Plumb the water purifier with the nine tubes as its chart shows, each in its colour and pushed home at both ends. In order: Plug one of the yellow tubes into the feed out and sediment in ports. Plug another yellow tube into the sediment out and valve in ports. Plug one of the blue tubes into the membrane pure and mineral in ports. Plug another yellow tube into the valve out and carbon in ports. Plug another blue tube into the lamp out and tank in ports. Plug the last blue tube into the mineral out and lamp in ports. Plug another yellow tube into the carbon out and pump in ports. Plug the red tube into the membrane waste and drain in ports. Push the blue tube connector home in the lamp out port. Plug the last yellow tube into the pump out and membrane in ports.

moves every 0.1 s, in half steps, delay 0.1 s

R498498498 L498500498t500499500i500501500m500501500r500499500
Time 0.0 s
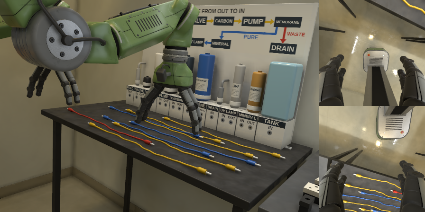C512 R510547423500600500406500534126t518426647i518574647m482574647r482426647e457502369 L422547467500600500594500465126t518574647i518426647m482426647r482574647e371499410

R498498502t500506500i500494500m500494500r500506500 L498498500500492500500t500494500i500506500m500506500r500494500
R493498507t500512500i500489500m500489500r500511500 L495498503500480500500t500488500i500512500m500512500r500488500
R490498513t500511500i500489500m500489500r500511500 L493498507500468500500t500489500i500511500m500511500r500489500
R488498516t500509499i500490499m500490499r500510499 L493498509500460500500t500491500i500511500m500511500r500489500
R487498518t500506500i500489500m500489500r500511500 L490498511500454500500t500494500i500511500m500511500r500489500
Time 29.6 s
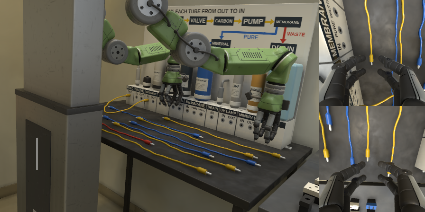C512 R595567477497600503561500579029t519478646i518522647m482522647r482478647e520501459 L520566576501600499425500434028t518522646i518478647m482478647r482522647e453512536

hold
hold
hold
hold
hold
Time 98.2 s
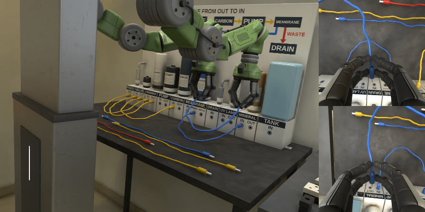C512 R582547503495600493416500554001t519494648i518511648m482512646r482488645e530497453 L547547528494600493423500564001t519507647i518491648m482488646r482512645e476497513

B529486479
B518491487
hold
hold
hold
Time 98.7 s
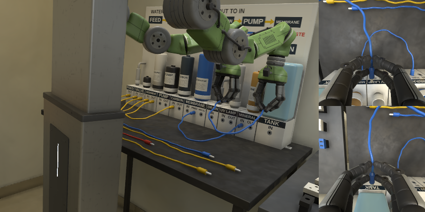C512 R599546498495600494420500560001t519494648i518511648m482512646r482488645e543497452 L566547526494600493427500568001t519507647i518491648m482488646r482512645e494497515

hold
hold
hold
hold
hold
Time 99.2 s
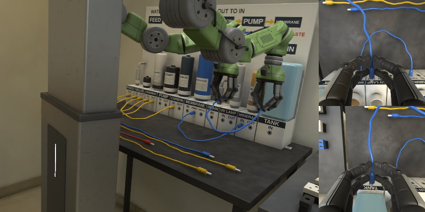C512 R597546499495600493420500560001t519494648i518511648m482512646r482488645e543497453 L565546526494600493427501568001t519507647i518491648m482488646r482512645e494497515

hold
hold
hold
hold
hold
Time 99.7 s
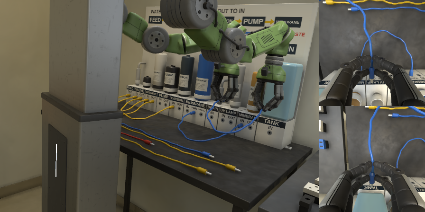C512 R597546498495600494420500560001t519494648i518511648m482512646r482488645e543497453 L565546526494600493427501568001t519507647i518491648m482488646r482512645e494497515

hold
hold
hold
hold
R500514502505500497500 L502514502502500498500
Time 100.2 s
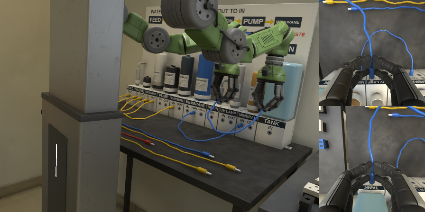C512 R598546499495600493420500560001t519494648i518511648m482512646r482488645e543497453 L565546526494600493427500568001t519507647i518491648m482488646r482512645e494497515

R505536507509502493500 L507536507505500495500
R509558511512502489500 L511556510507500493500
R510568514514502488500 L512568514509500491500
R510574514516502488500 L514574514509498491500
R510574514516502488500 L512574514509498491500
